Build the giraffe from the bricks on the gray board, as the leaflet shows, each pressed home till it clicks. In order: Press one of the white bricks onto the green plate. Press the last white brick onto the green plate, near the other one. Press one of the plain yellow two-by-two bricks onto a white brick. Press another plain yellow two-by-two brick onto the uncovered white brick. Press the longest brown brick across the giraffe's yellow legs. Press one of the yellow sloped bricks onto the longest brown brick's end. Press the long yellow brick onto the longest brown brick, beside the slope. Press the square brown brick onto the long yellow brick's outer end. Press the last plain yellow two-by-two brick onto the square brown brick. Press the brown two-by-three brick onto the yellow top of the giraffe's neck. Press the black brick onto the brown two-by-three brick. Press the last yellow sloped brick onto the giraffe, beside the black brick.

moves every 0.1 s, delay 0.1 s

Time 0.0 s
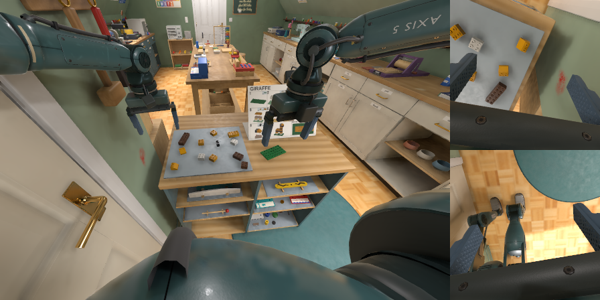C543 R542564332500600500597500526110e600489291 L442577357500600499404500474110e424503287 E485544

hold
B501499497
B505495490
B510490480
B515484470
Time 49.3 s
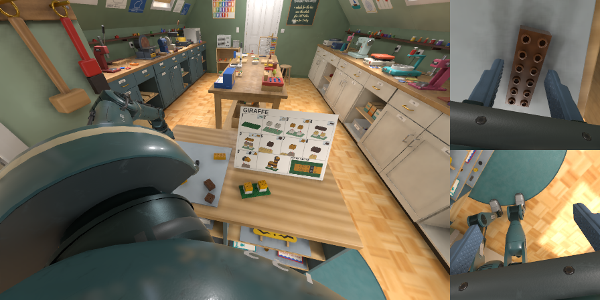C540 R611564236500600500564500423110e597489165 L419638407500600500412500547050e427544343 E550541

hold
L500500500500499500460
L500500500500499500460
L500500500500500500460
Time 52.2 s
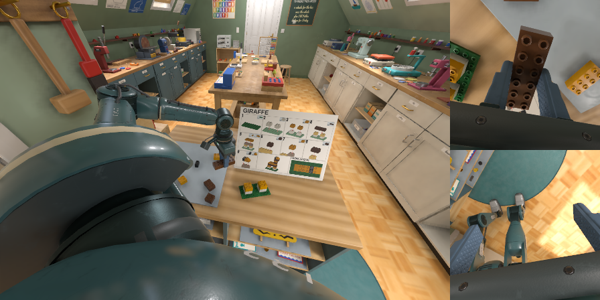C540 R611564236500600500564500423110e597489165 L504618362500600499461501592030e436540348 E550541

L546500474500510499500
L543502476500509499500
L538504480499509500500
L532508484499508500500
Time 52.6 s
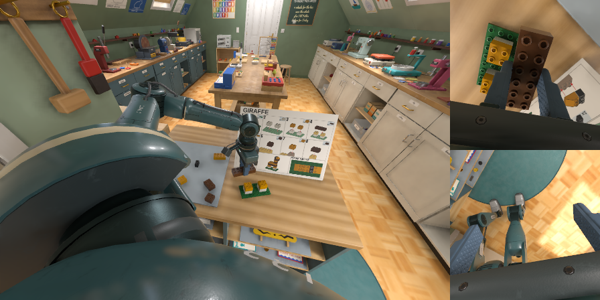C540 R611564236500600500564500423110e597489165 L523618351500600499475501597030e453542353 E550541

L524512487500506499500
L514516492
L507516496500501500500e510502501
L502510499
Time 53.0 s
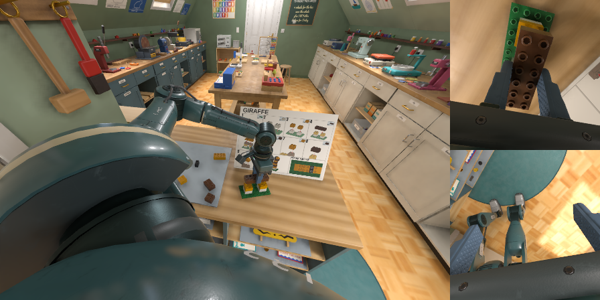C540 R611564236500600500564500423110e597489165 L532624347500600499482501598030e462544354 E550541

L501502500
hold
hold
L499501500
L498503499501500500500
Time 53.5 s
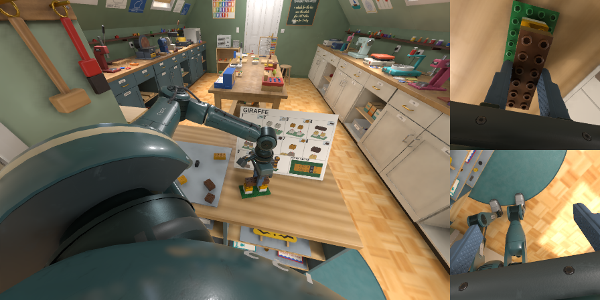C540 R611564236500600500564500423110e597489165 L533625346500600499483501598030e463544354 E550541

L498504499
L499504500
L500504501
L500505500
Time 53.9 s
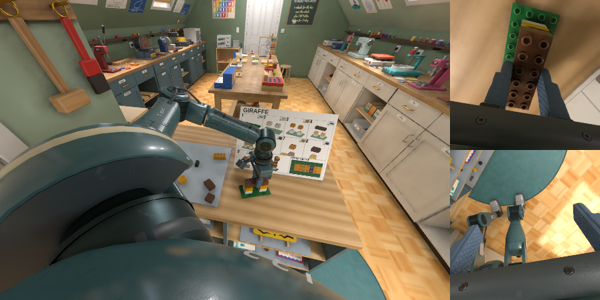C540 R611564236500600500564500423110e597489165 L532627346500600499483501598030e462545354 E550541

L500507500
L500508500
L500512500
L500515500
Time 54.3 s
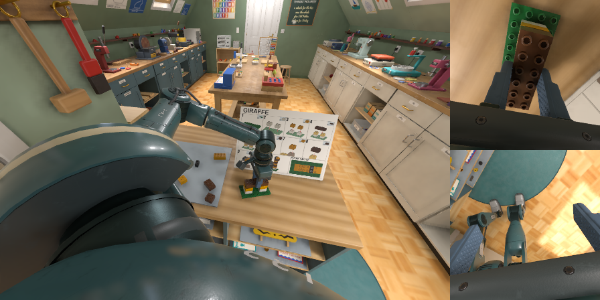C540 R611564236500600501564501423110e598489165 L532628347500600500483500598030e463546355 E550541

L500514500
hold
L500507500
L500502500
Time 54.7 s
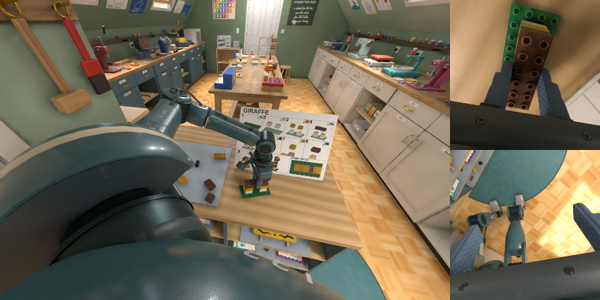C540 R611564236500600501564500423110e598489165 L532629347500600500483500598030e463546355 E550541

L500501500
hold
hold
hold
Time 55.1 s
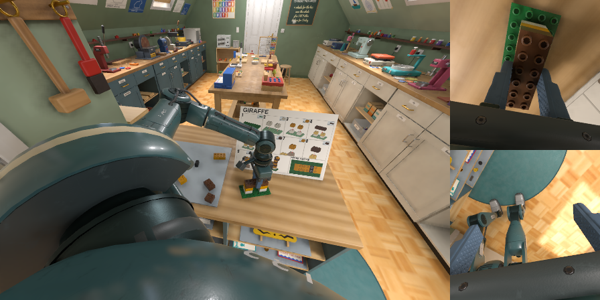C540 R611564236500600500564500423110e597489165 L532629346500600500483500598030e463546354 E550541

L500500500499500500520
hold
hold
hold
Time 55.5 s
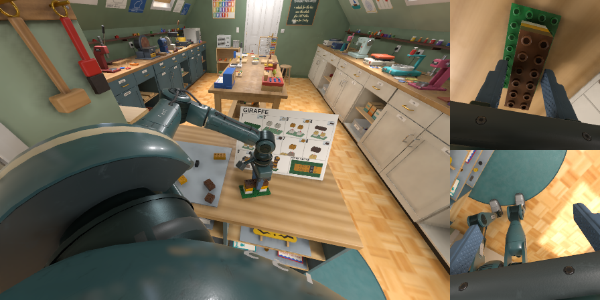C540 R611564236500600500564500423110e597489165 L532629346500600499483501598050e463546354 E550541

L500499500
L500492500
L497483501500499500500
L485479505500494500500
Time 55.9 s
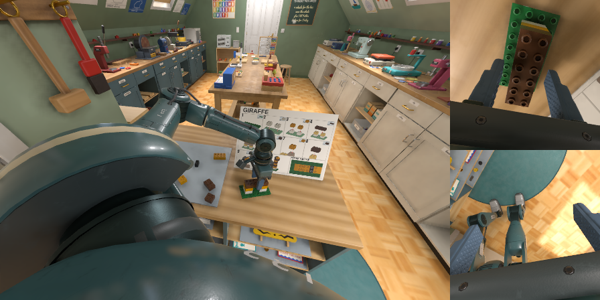C540 R611564236500600500564500423110e597489165 L531625346500600499482501598050e461545354 E550541

L471479509500489500500
L460487512500485500500
L455494514500483500500
L453499515500482500500
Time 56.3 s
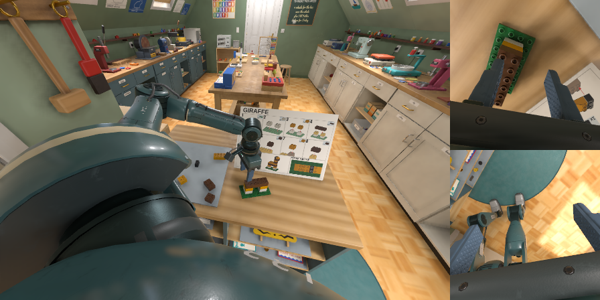C540 R611564236500600500564500423110e597489165 L515619351500600499461501592050e443542351 E550541

L453501515500482501500
L452502515500482501500
L452502516500483500500
L452502516500483500500
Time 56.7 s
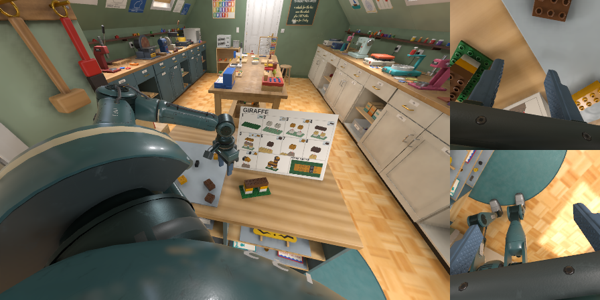C540 R611564236500600500564500423110e597489165 L494619358500600499438501578050e425540342 E550541

L453501515500482501500
L453502515500482501500
Re500499500 L453502515500482500500e473497475
L453502516500482500500e476499475
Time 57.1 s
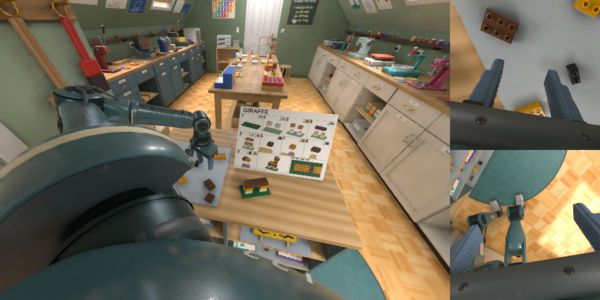C540 R611564236500600500564501423110e597489165 L473620365500600499419500558050e412538331 E550541

L452502516500482500500
L452503515500483501500
L453502515500483501500
L453502515500482500500
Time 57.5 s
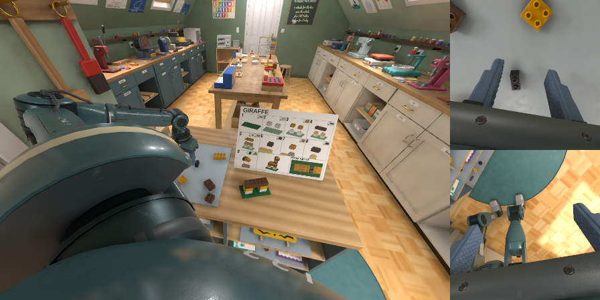C540 R611564236500600500564500423110e597489165 L452621371500600499406500534050e404537322 E550541

L453503515501482500500e490501486
L453503515501483500500e492502488
L455502515500483500500e495501492
L460503512500485501500e497501496
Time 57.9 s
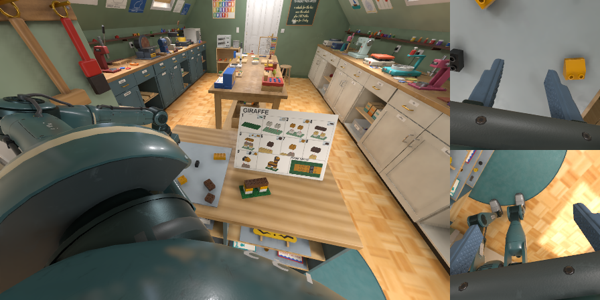C540 R611564236500600500564500423110e597489165 L431622378500600500400501507050e401537316 E550541

L466504511500487501500
L472505510500489500500
L475507508500491500500
L482510506501494500500
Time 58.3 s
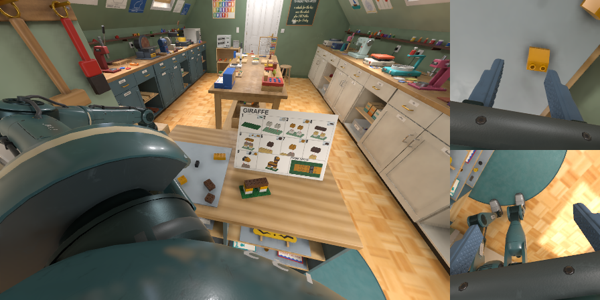C540 R611564236500600500564500423110e597489165 L417625382500600499401500490050e401538316 E550541

L490512504501496500500
L495508502
hold
hold
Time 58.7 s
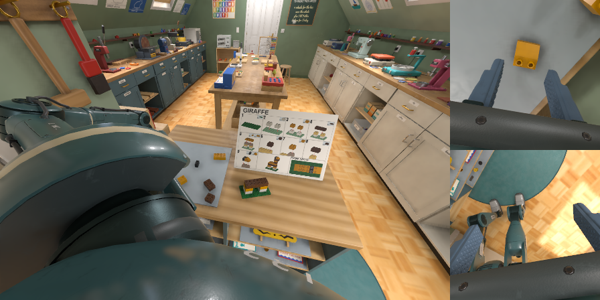C540 R611564236500600500564500423110e597489165 L414628383500600500401500486050e402538317 E550541

hold
L500507499
L500514498500499500500
L501516499
L500516499
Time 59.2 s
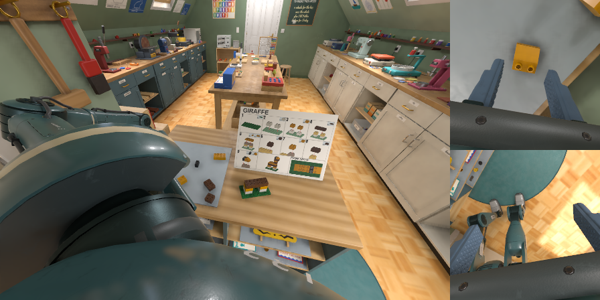C540 R611564236500600500564500423110e597489165 L415632382500600500401500485050e403539319 E550541

L500515499
L500513500
hold
L500502500
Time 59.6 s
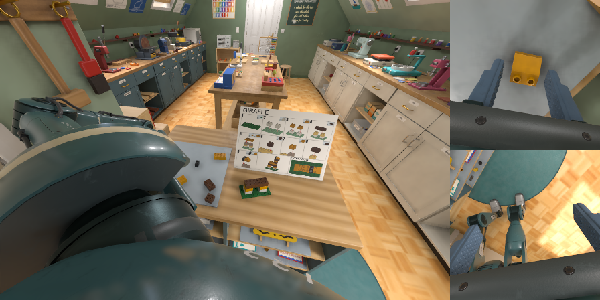C540 R611564236500600500564500423110e597489165 L414638382500600500401500485050e404540322 E550541

L500500500
L500500500500500500460
L500500500500500500460
L500500500500500500460
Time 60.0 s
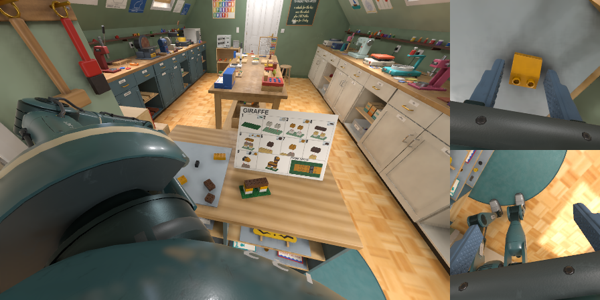C540 R611564236500600500564500423110e597489165 L414638382500600500401500485044e404540322 E550541

L500500500500500500465
hold
hold
L500495500
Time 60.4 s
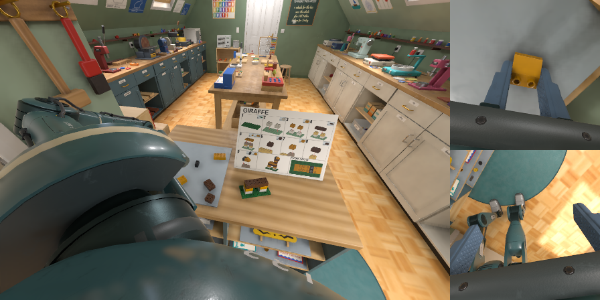C540 R611564236500600500564500423110e597489165 L414638382500600500401500485030e404540322 E550541

L500486500
L505476498500502500500e491498487
L513467495499505500500e489496484
L525467491499509500500
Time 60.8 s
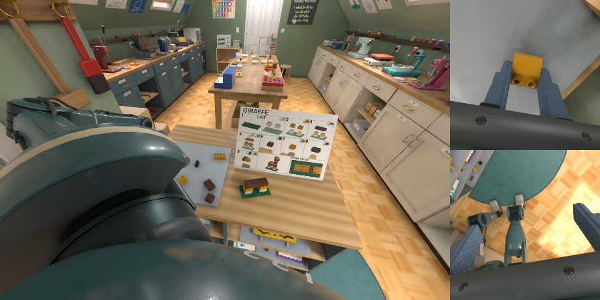C540 R611564236500600500564500423110e597489165 L416630382500600500401500488030e401538317 E550541

L537476487500514501500
L544486485500518500500
L546491484499519500500
L546493485499518500500
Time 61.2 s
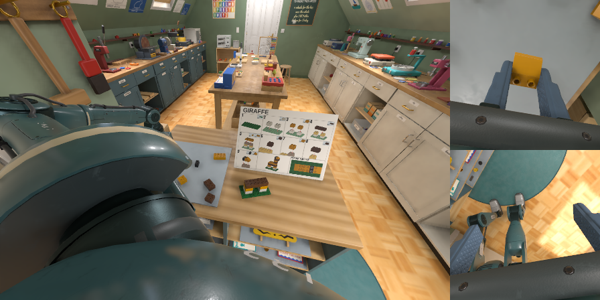C540 R611564236500600500564500423110e597489165 L433620376500600500401500510030e401536316 E550541

L547494484500519500500e505502509
L546495484500518499500e507504511
L545495485499518499500e510503515
L546494485499519500500e513503518
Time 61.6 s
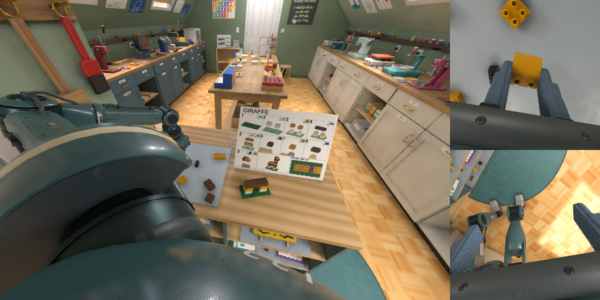C540 R611564236500600500564500423110e597489165 L453618369500600500407500538030e404537321 E550541

L547494484500519500500
L546494484500518500500
L546495484500518500500
L546496484500518500500
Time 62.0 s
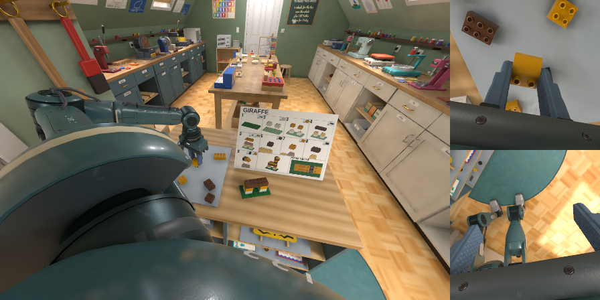C540 R611564236500600500564500423110e597489165 L474615363499600500422500562030e412538331 E550541

L546495485500518499500
L545496484499518499500
L546497484499519500500
L547497484500519500500
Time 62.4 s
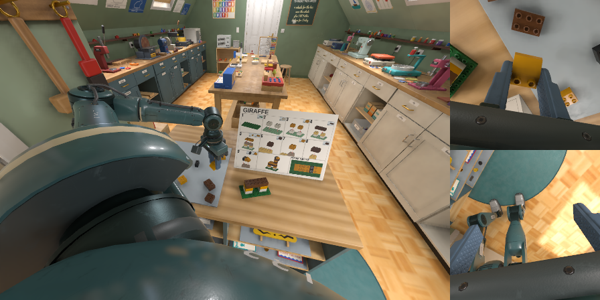C540 R611564236500600500564500423110e597489165 L494613356500600499443501582030e426539342 E550541

L545498485500518500500
L544500485500517499500e541501519
L539503487500515499500
L534506489500514499500
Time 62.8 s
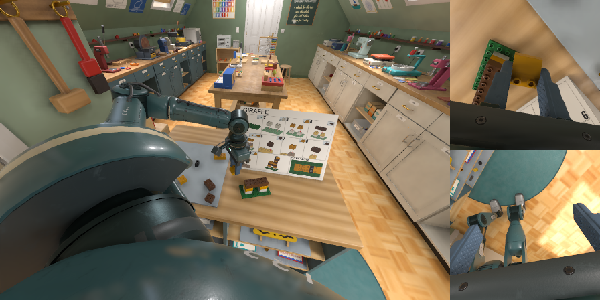C540 R611564236500600500564500423110e597489165 L514613349500600499467501594030e443541351 E550541

L528510490500511500500
L521514493500508500500
L511517496500505500500
L505514498
